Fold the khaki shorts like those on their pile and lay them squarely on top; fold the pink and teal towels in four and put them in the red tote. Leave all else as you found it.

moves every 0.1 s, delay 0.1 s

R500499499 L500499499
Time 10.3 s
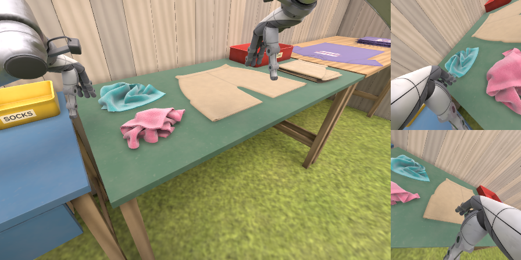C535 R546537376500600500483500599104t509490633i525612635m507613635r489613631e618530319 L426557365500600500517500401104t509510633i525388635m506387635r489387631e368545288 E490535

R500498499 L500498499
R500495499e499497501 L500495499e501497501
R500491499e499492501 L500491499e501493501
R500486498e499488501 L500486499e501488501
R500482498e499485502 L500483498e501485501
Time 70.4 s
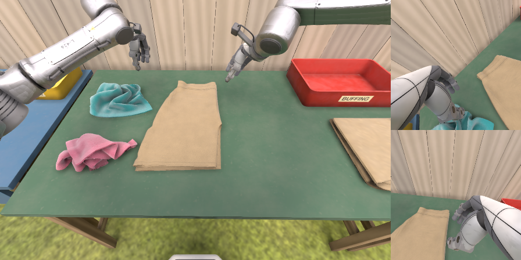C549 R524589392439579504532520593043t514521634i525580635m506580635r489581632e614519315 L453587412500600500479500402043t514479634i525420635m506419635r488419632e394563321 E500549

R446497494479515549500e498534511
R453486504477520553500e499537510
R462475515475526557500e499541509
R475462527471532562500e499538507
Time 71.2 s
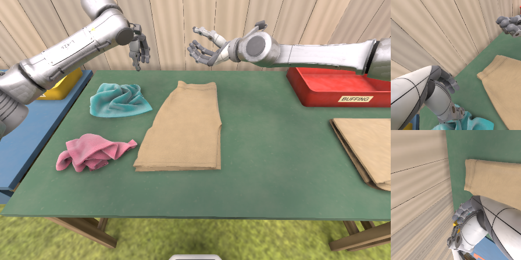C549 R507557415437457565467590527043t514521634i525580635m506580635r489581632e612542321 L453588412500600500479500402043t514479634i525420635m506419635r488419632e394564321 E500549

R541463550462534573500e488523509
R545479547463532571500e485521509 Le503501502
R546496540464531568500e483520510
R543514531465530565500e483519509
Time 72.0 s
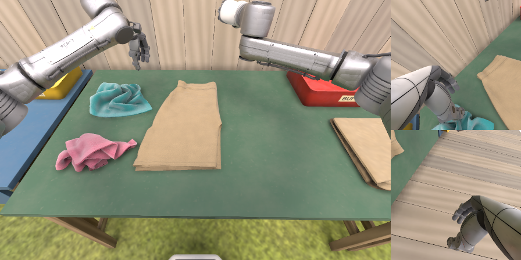C549 R543566442540553575423475559043t514521634i525580635m506580635r489581632e602555326 L453587412500600500479500402043t514479634i525420635m506419635r488419632e394563321 E500549

R506544490471526541500e485512505
R499540486473523536500e486510505
R495535483476520530500e488510504
R493529483479517525500e489510503
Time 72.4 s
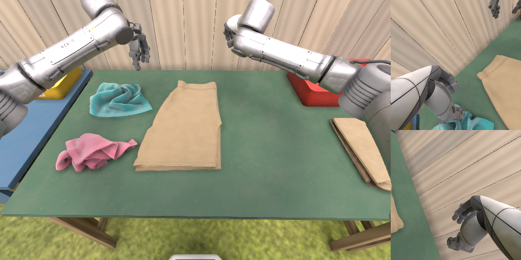C549 R543586436519592535464473590043t514521634i525580635m506580635r489581632e598560327 L453587412500600500479500402043t514479634i525420635m506419635r488419632e394563321 E500549

R493522484482514520500e490507503
R493516486485511514500e491504502
R495511489489508509500
R497505493494505505500
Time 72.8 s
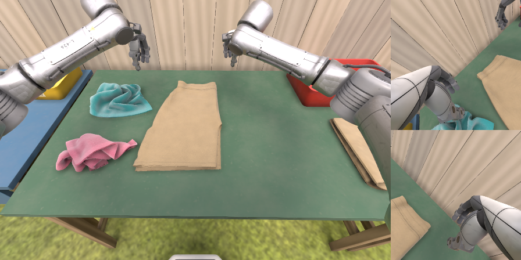C549 R539594429500599511486489598043t514521634i525580635m506580635r489581632e596562328 L453587412500600500479500402043t514479634i525420635m506419635r488419632e394564321 E500549

R499502496
R500500498500500501500
hold
R501498499500500500500
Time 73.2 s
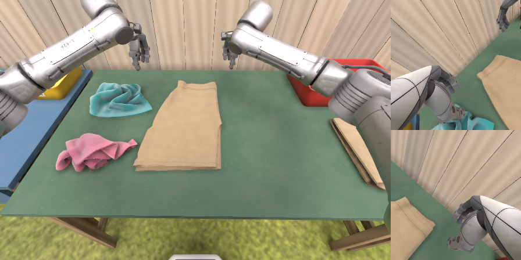C549 R538595429498599510487490599043t514521634i525580635m506580635r489581632e596563328 L453587412500600500479500402043t514479634i525420635m506419635r488419632e394564321 E500549

R500498499 L501499499
R498499500 L505500502
R497500501499499500500 L510502506
R495501502499499501500 L518505512500500499500
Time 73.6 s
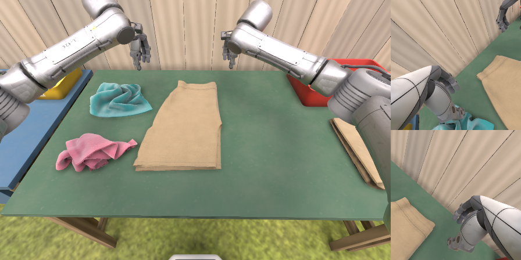C549 R538595429498600509486491599043t514521634i525580635m506580635r489581632e595563328 L456588414500600500479500402043t514479634i525420635m506419635r488419632e396564323 E500549

R493502502499499501500 L524508516500500498500
R492505503498499501500 L528511518500501498500
R491507504498499502500 L529513519500501498500
R490509504498498502500 L529516519
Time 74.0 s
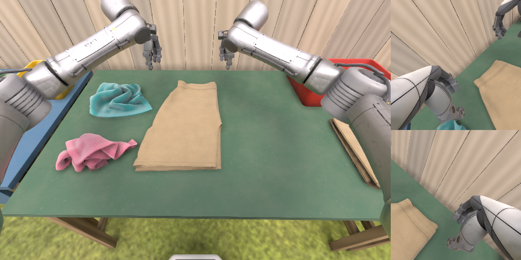C549 R534598431496600506485493599043t514521634i525580635m506580635r489581632e590563330 L468594422503600498478499403043t514479634i525420635m506419635r488419632e407565328 E500549

R490511504498498502500 L528518518500500498500
R490514503498499502500 L525519517
R491516503498499501500 L522521515501500498500
R491517503498498501500 L520522513501501497500
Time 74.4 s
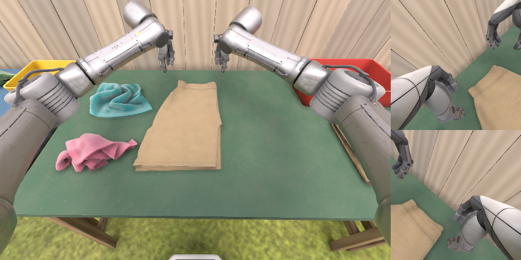C549 R530604433494600503483496599043t514521634i525580635m506580635r489581632e585565331 L477601429505600498477499403043t514479634i525420635m506419635r488419632e420567332 E500549

R492518503498498502500 L518523511
R492519502498499502500 L516524510500500498500
R493520501498499502500 L514525508500500498500
R492523501498499501500 L511526506
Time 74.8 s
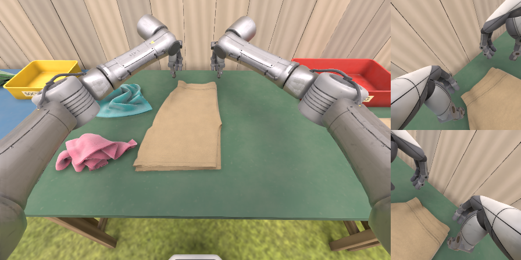C549 R526613434491600499481499598043t514521634i525580635m506580635r489581632e579568331 L485613434509600497476499403043t514479634i525420635m506419635r488419632e431570333 E500549

R493525501 L509528504501500499500
R493526500 L507528503
R495526500 L505526501
R497521499 L503521500
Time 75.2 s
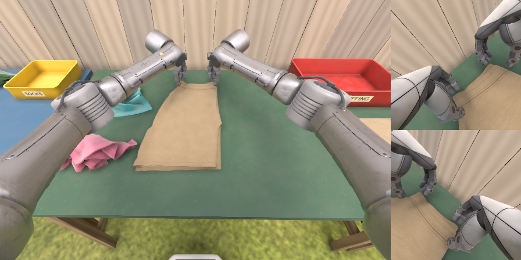C549 R523625435491600498480501598043t514521634i525580635m506580635r489581632e573573331 L488625436509600497476500403043t514479634i525420635m506419635r488419632e437575332 E500549

R498515498 L501515499
R499507498 L500507498
R499502498
Re495496502
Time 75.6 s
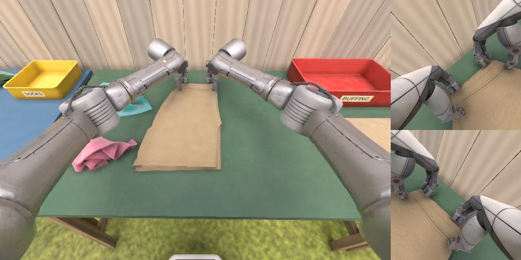C549 R523628435491600498480500598043t514521634i525580635m506580635r489581632e571575331 L488628436509600498477500403043t514479634i525420635m506419635r488419632e439577332 E500549

hold
hold
hold
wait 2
R500498497 L500498497
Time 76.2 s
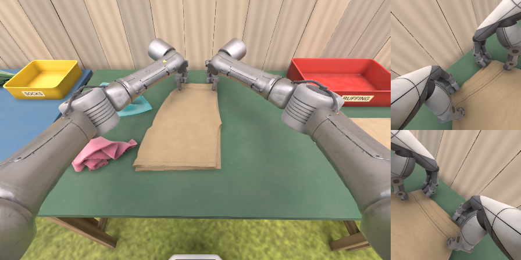C549 R523628436491600498481500598043t514521634i525580635m506580635r489581632e572574331 L488628436509600498477500403043t514479634i525420635m506419635r488419632e439577332 E500549

hold
hold
hold
R500500498
R500501498 L500500498
